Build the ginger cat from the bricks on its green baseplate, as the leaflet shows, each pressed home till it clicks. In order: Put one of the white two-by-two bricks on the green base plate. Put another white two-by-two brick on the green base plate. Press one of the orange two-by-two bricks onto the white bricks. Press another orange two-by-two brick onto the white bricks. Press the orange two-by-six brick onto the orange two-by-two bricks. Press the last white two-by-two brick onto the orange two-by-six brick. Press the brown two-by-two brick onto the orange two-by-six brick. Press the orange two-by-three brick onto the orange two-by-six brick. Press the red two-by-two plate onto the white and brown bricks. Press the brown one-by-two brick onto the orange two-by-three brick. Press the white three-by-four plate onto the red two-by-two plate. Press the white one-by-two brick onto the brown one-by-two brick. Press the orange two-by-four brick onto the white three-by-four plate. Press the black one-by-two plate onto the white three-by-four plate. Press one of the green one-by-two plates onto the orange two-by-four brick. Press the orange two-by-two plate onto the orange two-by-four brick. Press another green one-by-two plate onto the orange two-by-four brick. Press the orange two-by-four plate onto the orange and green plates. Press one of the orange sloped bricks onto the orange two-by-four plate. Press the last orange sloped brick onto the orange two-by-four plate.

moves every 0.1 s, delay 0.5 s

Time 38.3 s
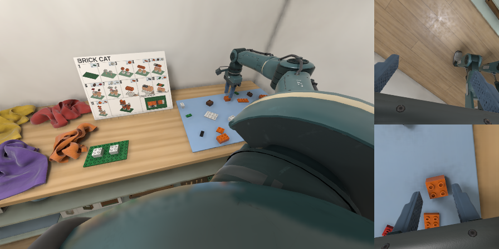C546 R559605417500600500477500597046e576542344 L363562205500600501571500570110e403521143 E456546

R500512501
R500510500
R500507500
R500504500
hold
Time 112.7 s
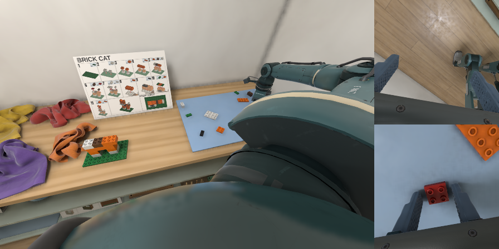C546 R589612391500600500552500586046e602535320 L363561205500600501571500570110e403520143 E456546

R500500500500500500460
R500500500500500500466
hold
hold
hold
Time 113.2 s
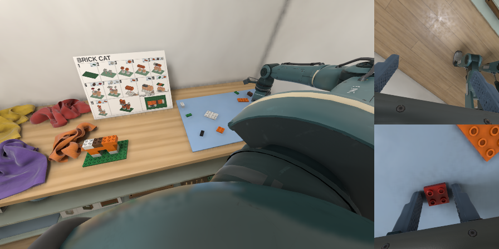C546 R589613391500600500552500586044e602535321 L363561205500600501571500570110e403520143 E456546

hold
R500490500
R499481500
R500478500
R500480500
R500487500
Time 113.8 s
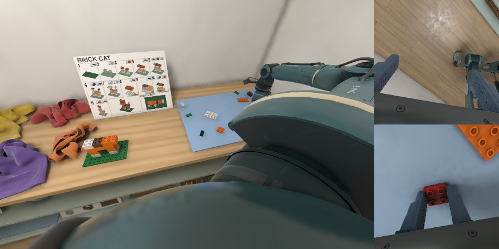C546 R589613391500600500552500586031e602535321 L363561205500600501571500570110e403520143 E456546

hold
hold
hold
R495492498
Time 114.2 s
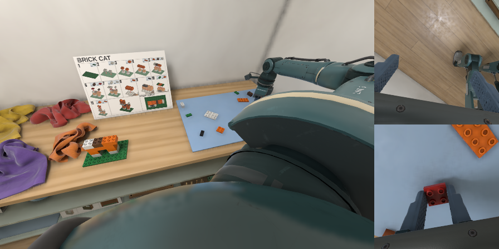C546 R589605391500600500552500586031e603534319 L363561205500600501571500570110e403520143 E456546

R487485495500499500500
R472484490500497500500
R459489485500495500500
R451493481500494500500
R447495480500493500500e498503504
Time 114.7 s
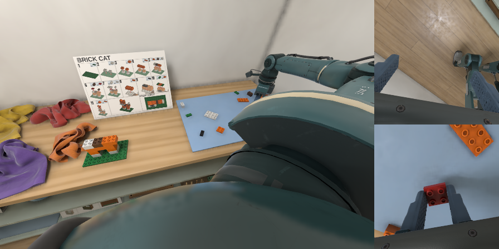C546 R589603391500600500552500586031e603534319 L363561205500600501571500570110e403520143 E456546

R447495480499493500500
R446495480499493501500
R447496480499494501500
R446496480500494501500
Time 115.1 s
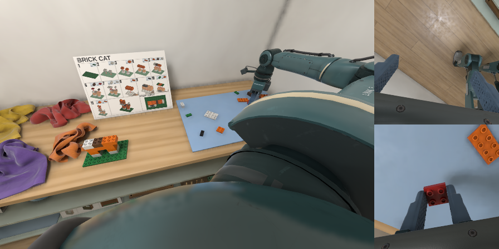C546 R579598387500600500548500588031e604533317 L363561205500600501571500570110e403520143 E456546

R446496480500493500500
R447496480500493500500
R447495481500493501500
R447495480499493501500
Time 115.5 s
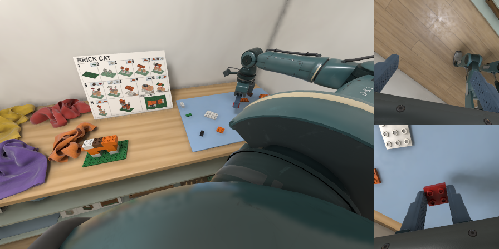C546 R557595378500600500539500592031e603534319 L363561205500600500571500570110e403520143 E456546

R448495480499494500500
R447496480500494500500
R446496480500493500500e461506530
R447495480500493501500
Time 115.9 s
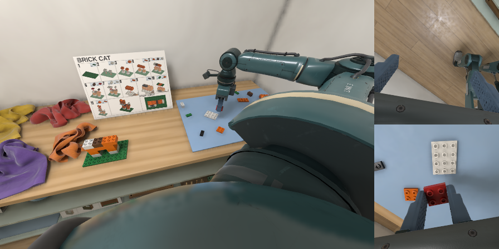C546 R534593369501600501530499595031e596536328 L363561205500600500571500570110e403520143 E456546

R447495480500494501500
R447496480500494500500
R447495480500493500500
R447495480500493501500
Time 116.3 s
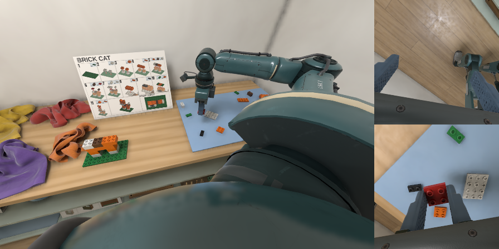C546 R512591360500600500521500598031e584539339 L363561205500600500571500570110e403520143 E456546

R447495479500493501500e447498511
R448496480500494500500
R448495480500494500500
R448495480500493501500
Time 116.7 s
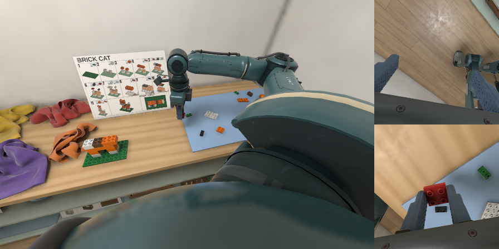C546 R489589351500600500511500599031e564541350 L363561205500600500571500570110e403520143 E456546

R447496480500493501500
R447497480500494500500
R447498480500494500500
R448499480500493501500
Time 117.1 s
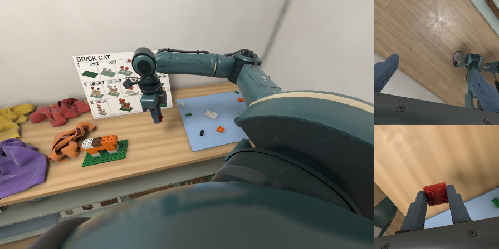C546 R467586343500600500501500600031e540540354 L363560205500600500571500570110e403519143 E456546

R448499480500493501500e452493478
R448500481501493501500
R449502482501494501500
R454507483500494501500
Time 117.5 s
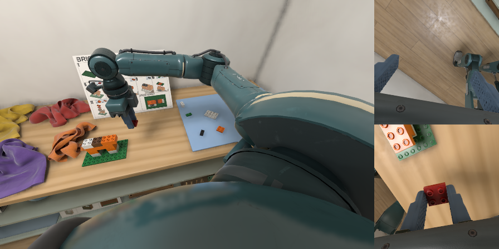C546 R445585334501600500492500600031e516540352 L363560205500600500571500570110e403519143 E456546

R470512489500496501500
R486516495
R496512500
R499505501
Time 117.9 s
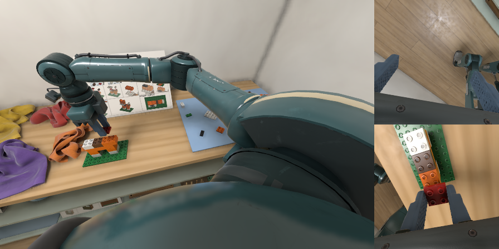C546 R423585325501600500482500598031e495539342 L363561205500600500571500570110e403520143 E456546

hold
hold
hold
hold
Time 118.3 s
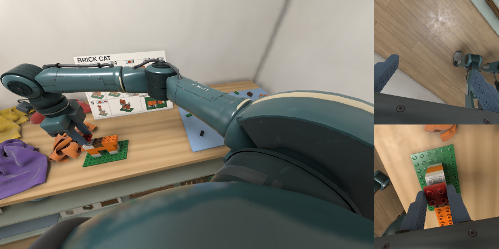C546 R409590319500600500476500597031e483541332 L363561205500600500571500570110e403520143 E456546

R499502500
R499504500
R498504499
R498503500500499500500
R498503500
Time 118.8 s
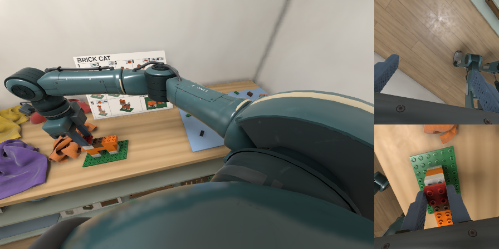C546 R409591319500600500476500597031e483541332 L363561205500600501571500570110e403520143 E456546

R499504500
R499506500
R500508500
R500510500
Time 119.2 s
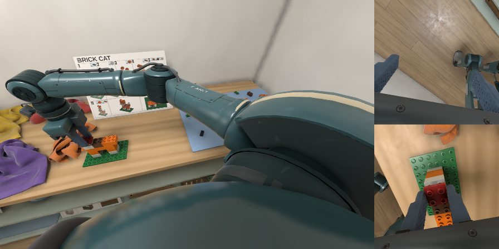C546 R408592319500600500476500597031e482542331 L363561205500600501571500570110e403520143 E456546

R500511500
R500510500
R500509500
R500505500
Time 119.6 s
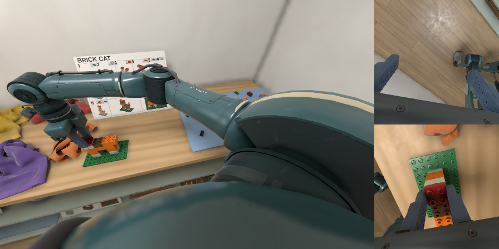C546 R407593319500600500475500597031e482543331 L363561205500600501571500570110e403520143 E456546

R500502500
R500501500
hold
hold
R500501500500500500515
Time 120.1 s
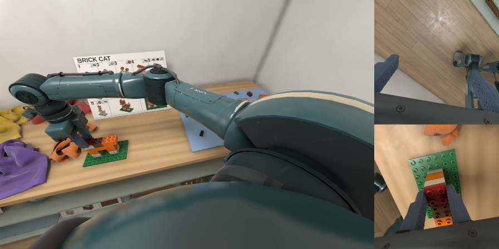C546 R407594319500600500475500597031e481543331 L363561205500600501571500570110e403520143 E456546

R500501500500500500510
hold
hold
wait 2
R500492500
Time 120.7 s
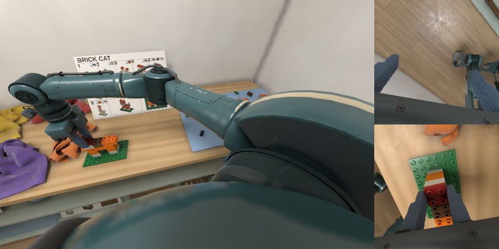C546 R408594319500600500475500597032e482543331 L363561205500600501571500570110e403520143 E456546

R500484500
R500481500
R500484500
R500489500
hold
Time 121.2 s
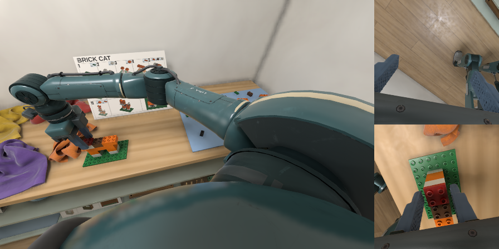C546 R408594319500600500475500597041e482543331 L363561205500600500571500570110e403520143 E456546

hold
hold
B498498504
B494493515
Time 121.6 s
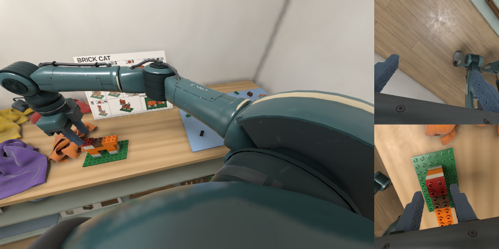C546 R408587319500600500475500597041e482540331 L363561205500600500571500570110e403520143 E456546

B488485531
B483478547
B478472558
B476469566
R500500500 B474466571
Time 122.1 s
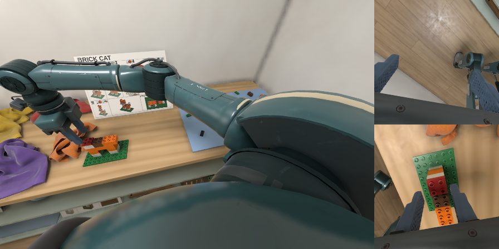C546 R408586319500600500475500597041e482539331 L363561205500600500571500570110e403520143 E456546

B475466570
B476468566
B480474556
B484480543
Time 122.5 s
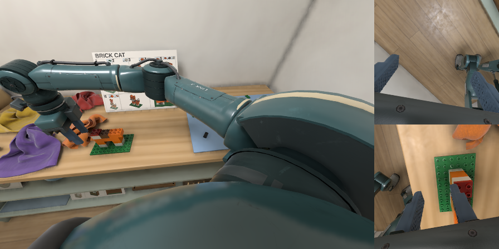C546 R408586319500600500475500597041e482539331 L363561205500600501571500570110e399520145 E456546

B490487528
B495495512
hold
hold
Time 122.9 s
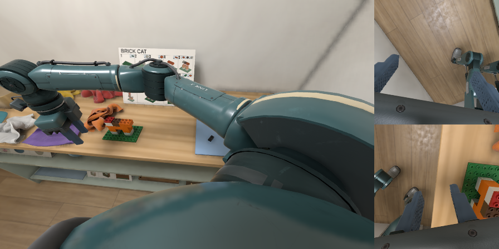C546 R407586319500600500475500597041e482539331 L363561205499600501571500570110e399520145 E456546

hold
hold
hold
hold
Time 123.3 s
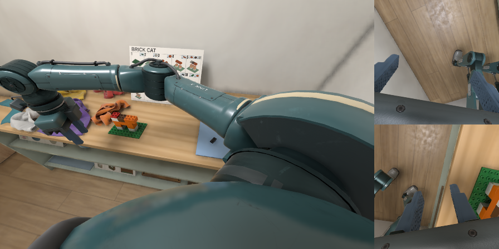C546 R407586319500600500475500597041e481539331 L363561205499600501571500570110e403520143 E456546

R510500503500500500505
R523500506
R537500509500501500500
R547500511
R552500513499502500500
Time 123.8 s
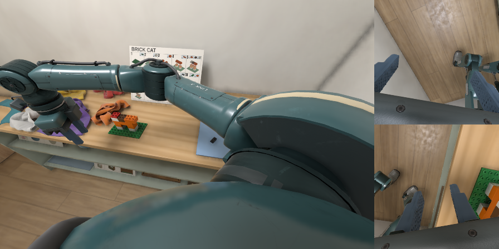C546 R408586319500600500475500597041e482539331 L363561205500600501571500570110e403520143 E456546

R555500514499502499500e551502527
R556501514
R557501514500501499500
R556502514500502499500
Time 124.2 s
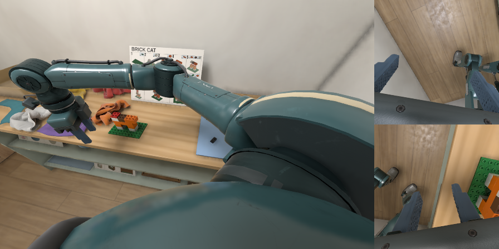C546 R416586321499600500476500597046e489541338 L363561205500600501571500570110e403520143 E456546

R556503514
R556503514499501499500
R556503514499501500500
R556504514500502500500
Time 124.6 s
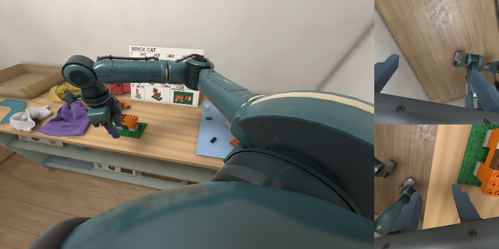C546 R439587328499600500478500598046e511542350 L363561205500600501571500570110e403520143 E456546

R557504514500502499500
R556504514
R556503514499501499500
R556503514
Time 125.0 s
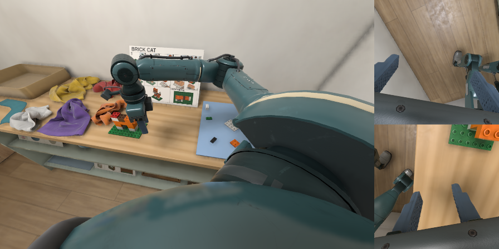C546 R463588334500600500480500598046e534544354 L363561205500600501571500570110e403520143 E456546

R556504514500502500500
R556504514
R556503514500502499500
R555503513
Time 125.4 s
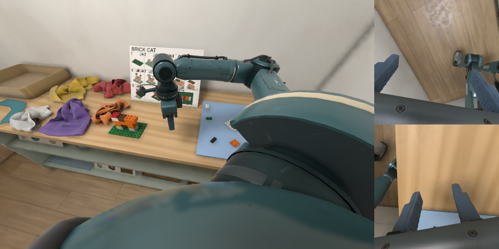C546 R486589340500600500482500598046e560543351 L363561205500600501571500570110e403520143 E456546

R556504514e538488458
R557504514500501500500
R555503514500502500500
R556503513500502499500
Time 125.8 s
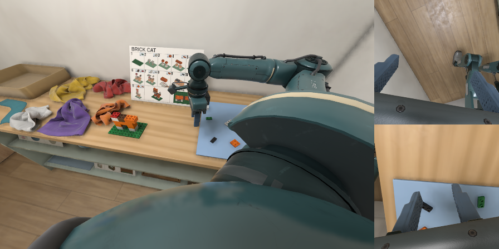C546 R510591346499600500484500599046e585539338 L363561205500600501571500570110e403520143 E456546

R556504514
R556504514500501500500e514495467
R556503513500502500500e511498471
R556503513e508497476
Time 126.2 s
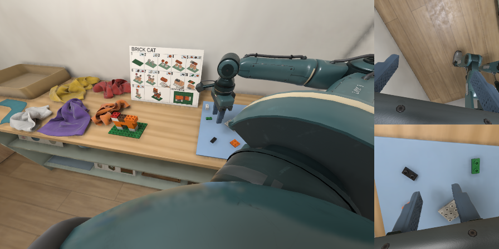C546 R534592352500600500486500599046e602533320 L363561205500600501571500570110e403520143 E456546

R555504514500501499500e505499484
R556504514500501499500
R555504514501502499500
R556504513
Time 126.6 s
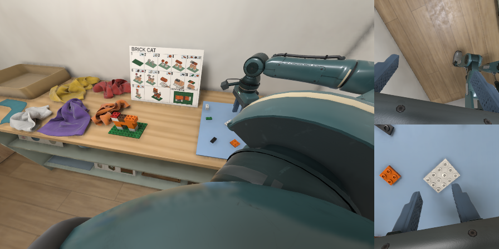C546 R557594359500600499488500599046e609529305 L363561205500600501571500570110e403520143 E456546

R556503513500501499500
R556503513500501500500
R555504514500502500500
R555504514e497509514
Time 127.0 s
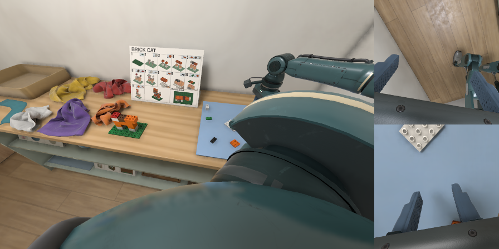C546 R581596365499600499490501599046e612529298 L363561205500600501571500570110e403520143 E456546

R555504514500501499500
R551507513500501499500
R544510512
R532514509501501499500
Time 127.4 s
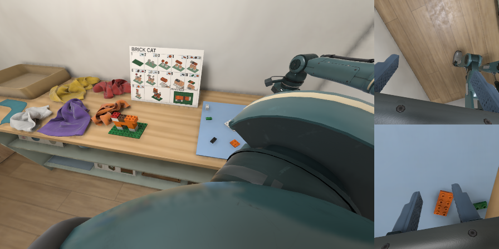C546 R605597371499600500492500600046e612529297 L363561205500600501571500570110e403520143 E456546

R518515506
R507510504
hold
hold
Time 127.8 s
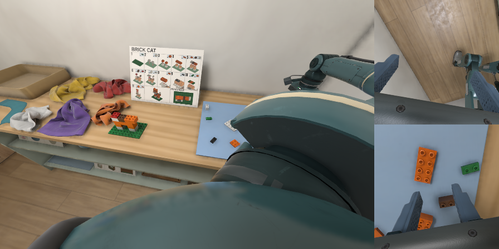C546 R628599376499600499494501600046e610533305 L363561205500600501571500570110e403520143 E456546

hold
R500506499
R500511499
R500513499
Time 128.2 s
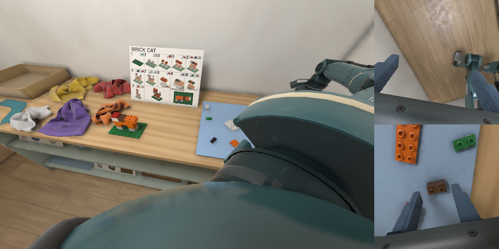C546 R637605379500600500495500600046e607536312 L363561205500600501571500570110e403520143 E456546

R500512500
R500510500
R500507500
R500504500
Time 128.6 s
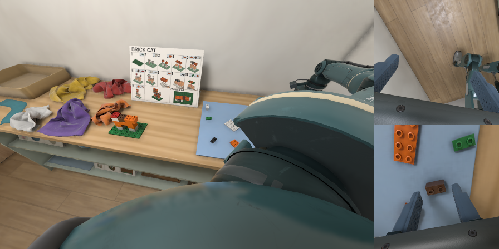C546 R637606379500600500495500600046e607537312 L363561205500600501571500570110e403520143 E456546

hold
hold
R500500500500500500460
R500500500500500500460
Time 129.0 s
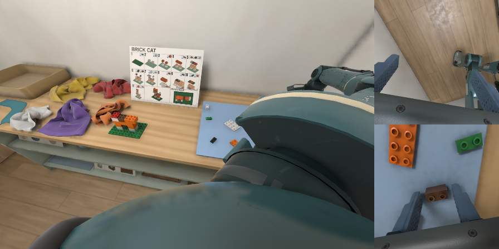C546 R637611379500600500495500600046e607538313 L363561205500600501571500570110e403520143 E456546

R500500500500500500460
R500500500500500500464
hold
hold
hold
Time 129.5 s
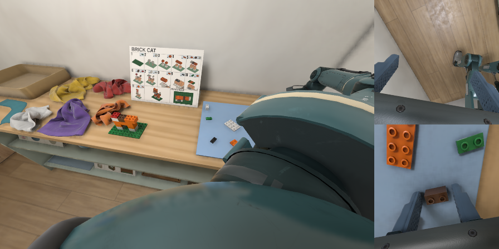C546 R637612379500600500495500600046e606539313 L363561205500600501571500570110e403520143 E456546

hold
R500490500
R500481500
R500477499
R500479500
R500488500
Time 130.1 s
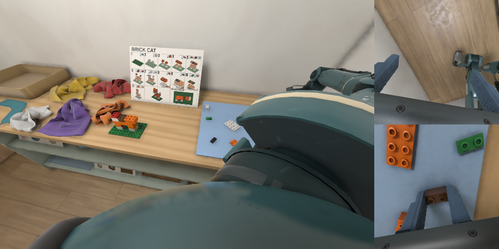C546 R637612379500600500495500600031e606539313 L363561205500600501571500570110e403520143 E456546

R500496500
hold
hold
R495492500
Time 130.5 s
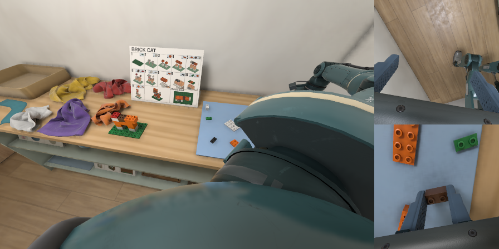C546 R637605379500600500495500600031e607537311 L363561205500600501571500570110e403520143 E456546

R488485499
R473485497500501500500
R458490495500502500500
R450493494
R447495494499502501500
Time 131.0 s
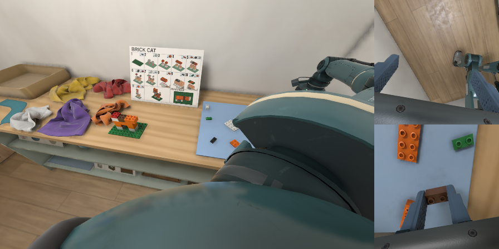C546 R637602379500600500495500600031e607536311 L363561205500600500571500570110e403520143 E456546

R445496494
R445496494500502501500
R444496494500502501500
R445496494500502501500e499501503
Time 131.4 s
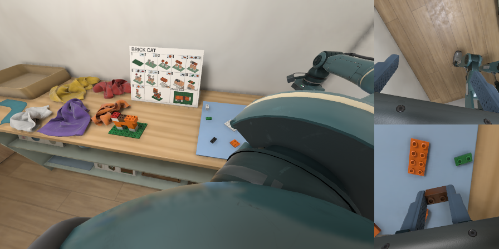C546 R626597378501600501496500600031e610532305 L363561205500600500571500570110e403520143 E456546

R445496494500502501500e498503507
R446496494e497502510
R445496494500502501500e495502515
R446496494
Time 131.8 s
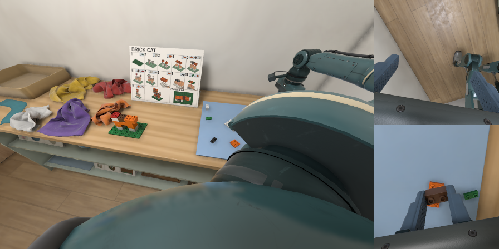C546 R604594375501600500499500600031e611529300 L363561205500600500571500570110e403520143 E456546

R445496494499502500500
R445496494
R446496494500502501500
R446496493
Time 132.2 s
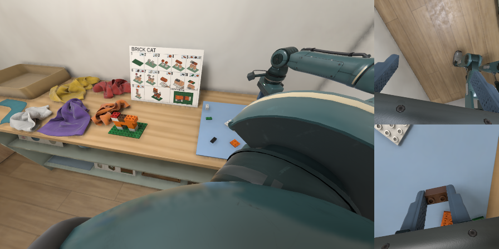C546 R581592371500600500502500600031e610529303 L363561205500600500571500570110e403520143 E456546

R445496493500502501500
R445496494
R445496494500502500500
R446496494500502500500
